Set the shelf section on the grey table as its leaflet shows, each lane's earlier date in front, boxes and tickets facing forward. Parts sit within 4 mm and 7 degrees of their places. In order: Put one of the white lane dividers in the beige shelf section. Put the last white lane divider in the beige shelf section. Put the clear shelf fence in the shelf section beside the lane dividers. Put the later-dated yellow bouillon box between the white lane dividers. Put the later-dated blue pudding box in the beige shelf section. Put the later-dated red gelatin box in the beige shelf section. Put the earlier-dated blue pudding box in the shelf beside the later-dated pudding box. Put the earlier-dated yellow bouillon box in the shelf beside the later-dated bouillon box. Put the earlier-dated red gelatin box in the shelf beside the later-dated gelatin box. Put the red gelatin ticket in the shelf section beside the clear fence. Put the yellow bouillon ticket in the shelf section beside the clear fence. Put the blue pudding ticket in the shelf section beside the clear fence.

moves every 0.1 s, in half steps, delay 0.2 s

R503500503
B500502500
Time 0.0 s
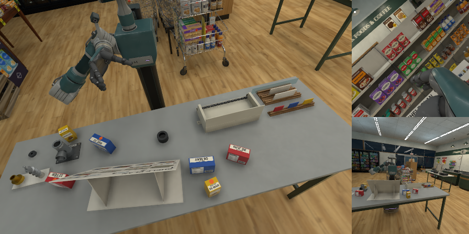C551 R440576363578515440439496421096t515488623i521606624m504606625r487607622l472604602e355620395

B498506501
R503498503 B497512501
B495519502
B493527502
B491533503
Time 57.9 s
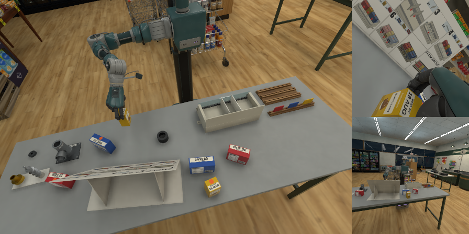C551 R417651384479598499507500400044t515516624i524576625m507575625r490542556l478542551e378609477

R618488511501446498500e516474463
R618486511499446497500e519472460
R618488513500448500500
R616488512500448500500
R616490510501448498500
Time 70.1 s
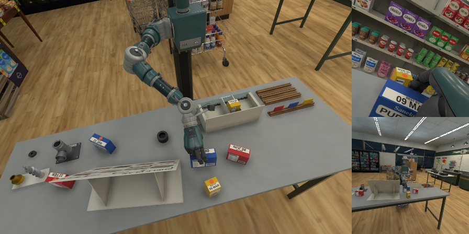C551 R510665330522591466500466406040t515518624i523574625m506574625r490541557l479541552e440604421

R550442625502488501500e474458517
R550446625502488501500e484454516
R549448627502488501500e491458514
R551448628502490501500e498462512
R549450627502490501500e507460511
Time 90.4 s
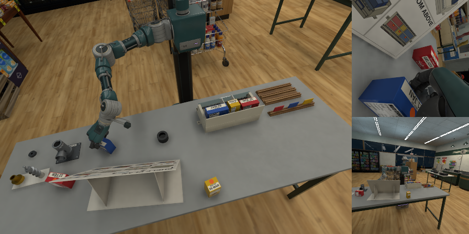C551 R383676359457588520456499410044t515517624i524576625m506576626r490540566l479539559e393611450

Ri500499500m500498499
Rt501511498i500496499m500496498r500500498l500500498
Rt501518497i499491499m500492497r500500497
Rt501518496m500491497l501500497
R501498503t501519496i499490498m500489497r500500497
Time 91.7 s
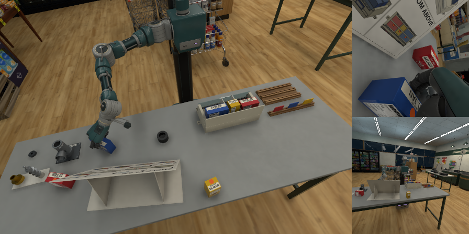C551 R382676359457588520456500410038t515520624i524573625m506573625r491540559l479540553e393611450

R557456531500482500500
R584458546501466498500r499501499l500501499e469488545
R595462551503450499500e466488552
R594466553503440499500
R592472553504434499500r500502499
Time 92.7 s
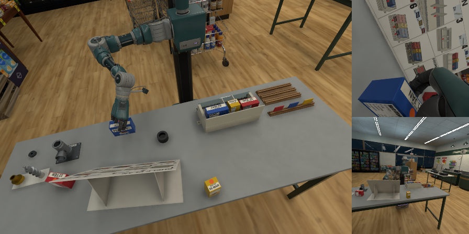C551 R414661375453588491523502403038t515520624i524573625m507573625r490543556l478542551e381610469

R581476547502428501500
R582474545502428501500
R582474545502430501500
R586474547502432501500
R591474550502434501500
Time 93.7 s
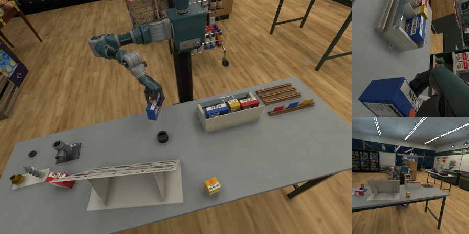C551 R456650397485588454598507481038t515520624i524573625m507573625r490543556l478542551e379610475

hold
R505498504500498500500
R501498503
hold
hold
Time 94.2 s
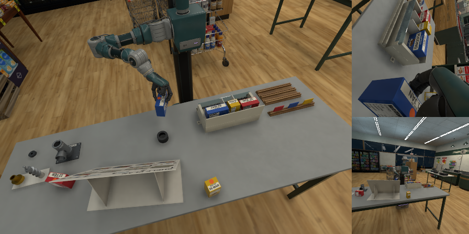C551 R464650401488588453599507488038t515520624i524573625m507573625r490543556l478542551e380609472

B507495500
B518487500
B532477501
B542469501
B549464501
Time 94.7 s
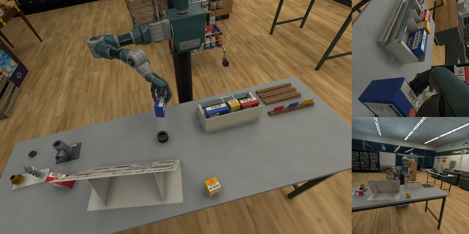C551 R462649397488587453599507489038t515520624i524573625m507573625r490543556l478542551e379609469

B550463501
R506498502500500500500 B548465501
B541470501
B531478500
B518487500
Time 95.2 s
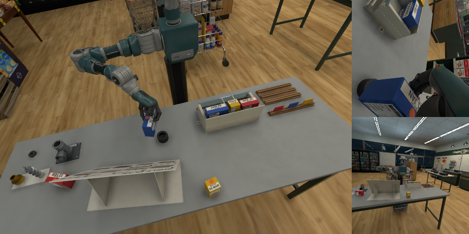C551 R450650368489588454599507489038t515520624i524573625m507573625r490543556l478542551e368609442

hold
hold
hold
R500500500
hold
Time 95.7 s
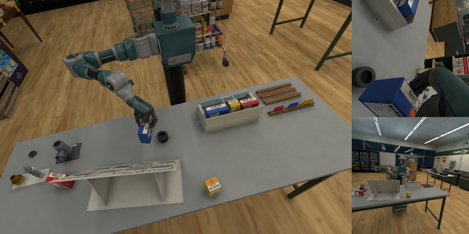C551 R448649362489588453599507489038t515520624i524573625m507573625r490543556l478542551e363609432

hold
hold
hold
R517488512500498500500
R534480519500494500500
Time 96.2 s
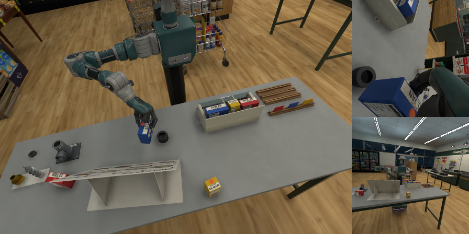C551 R447650362489588454599507489038t515520624i524573625m507573625r490543556l478542551e364609432

R563474533499478502500
R581474543499460502500
R590476548499446502500
R587480549499440502500
R583482548499436502500
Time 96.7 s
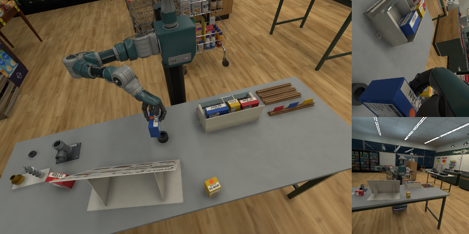C551 R460645368497588452599508508038t515520624i524573625m507573625r490543556l478542551e366607426

R582484545499434502500e542482440
R579484540499434502500e550482436
R578486540497432501500e556482436
R576486539497430501500
R576486539497430501500
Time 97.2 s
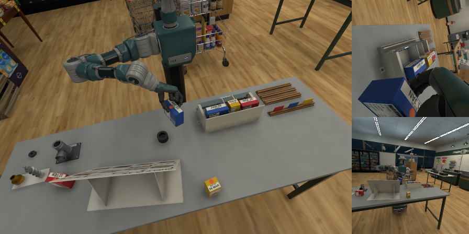C551 R481641379521588457580511560038t515520624i524573625m507573625r490543556l478542551e377603411

R578486540497432501500
R578486540497432501500
R579486540497432501500e597492439
R583486541497434501500e606488444
R589486543496438499500e617492449
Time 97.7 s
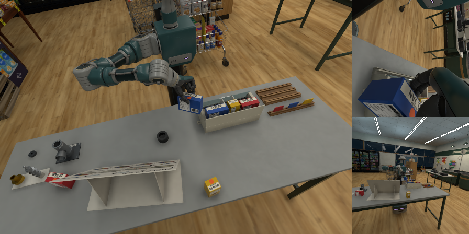C551 R501638389541587474531513594038t515520624i523573625m507573625r490543556l478542551e396601394

R592488546496442499500e621498457
R590494546498452499500e615498468
R581498543498466499500t502519496i500491499m499491498e599496479
R555506530498482499500
R528512517
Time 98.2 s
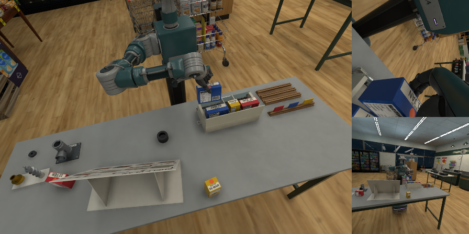C551 R523636400549587495483515597038t515520624i524573625m507573625r490543556l478542551e425599382

R508510507
hold
hold
hold
hold
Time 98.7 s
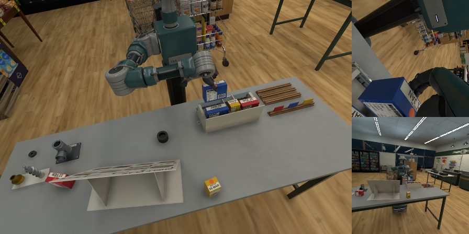C551 R528637403549587497478515596038t516520624i524573626m506573626r490543556l478542551e434599381

hold
R501500503
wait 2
R499506504499498502500
R496516505499496504500
R496538505
R499556504499498502500e497528497
R499572502e497534497
R499576502e499534497
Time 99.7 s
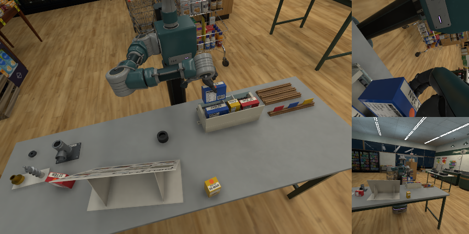C551 R527641404548588498476515596038t516520624i524573626m506573626r490543556l478542551e434601380

R501576503
R501568503
R499550502
R499528502
R499512502
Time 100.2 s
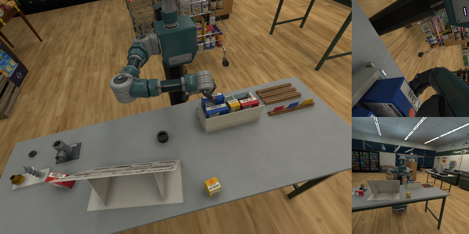C551 R527659403548588498476515596038t516520624i524573626m506573626r490543556l478542551e434610380

hold
hold
R501502503t501515497i499493498m500493498
Rt500505499i500498499m500498499
R501500503t500499500i500501500m500501500
Rt500499500i500502500m500502500
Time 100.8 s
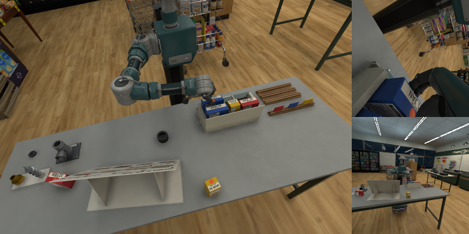C551 R527663403548588498476515596038t515519624i524573626m506573626r490543556l478542551e433612380

R501498503t500499500i500502500m500502500
R501494503t500499500i500503500m500503500
R503484503t500496500i500506500m500506500r500499501l500499501
R502470501t500496500i500505500m500505500r500499502
R501450492500504500500i500503500m500503500r500498506l500499504e497468501
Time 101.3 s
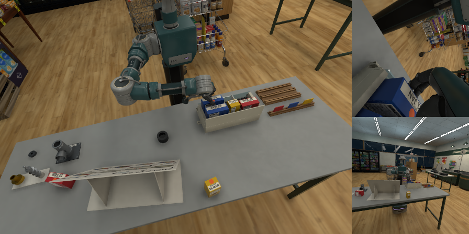C551 R527662403548588498476515596044t515516624i524576625m506576625r490543556l478542551e434612380

R499434477500510500500r500499504l500499503
R496438448502528501500t500501500i500499500l501499506
R492452422502548501500r500498503
R490472406503564499500r500498503l501499504e453478510
R491484409503568499500r500499503l500500502
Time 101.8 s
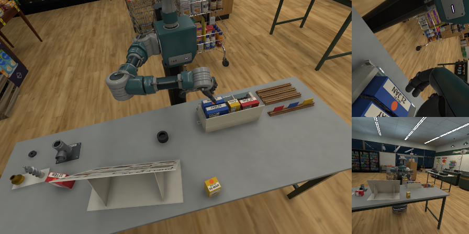C551 R527650396547588493488514598051t515513624i524580625m506580625r490541561l478540556e431606380

R493494416504572499500r500500502
R495496418503574499500l500500501
R494498420503576499500r500501501e469478511
R495498423501576498500r500501501e475472511
R495498425501576496500e479464512
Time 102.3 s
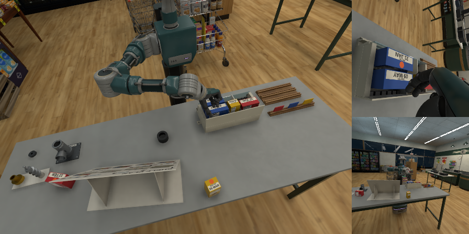C551 R524646373536588469547511587050t515514624i524579625m506580625r490539565l478539559e421602383

R496498427501576496500
R496498427501576496500
R499500426499578497500
R499500426499578497500e531442508
R500498427499578496500
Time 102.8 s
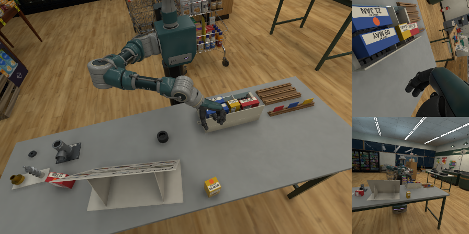C551 R522646353512589455591508540050t515514624i524579625m506580625r490540566l479539560e417593385

R499498426499576496500
R497500423497576497500
R497500419496576499500
R497500417496576499500e580490494
R498504413496576499500e588500493
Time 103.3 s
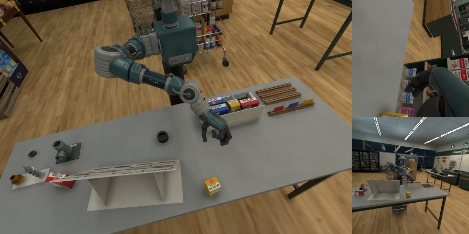C551 R520646333484589457596504474050t515514624i524579625m506580625r490540566l479539560e428582386

R497508411494574498500e590526487
R496522408496572501500e592558483
R493536410496568501500e601572486
R495554425496558501500e601574495
R498564447496544501500
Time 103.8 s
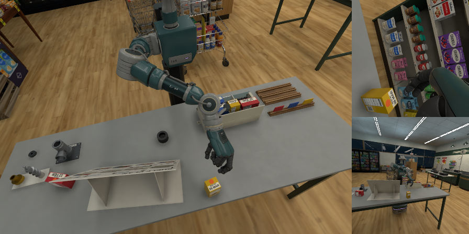C551 R518649310463589473562502421050t515514624i524579625m506580625r490540566l479539560e448585384

R500560473497524501500
R499544491
R499522502
hold
hold
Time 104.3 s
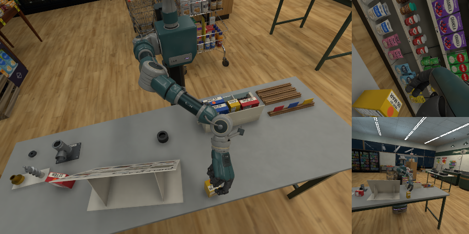C551 R517662300457588482539500408050t515514624i524579625m506580625r490540566l479539560e464600383

hold
hold
R501514503500502500500t500494500i500506500m500505500
R501528504500504500500t500493500i500507500m500507500
R503542505499504502500
R501542503497504501500
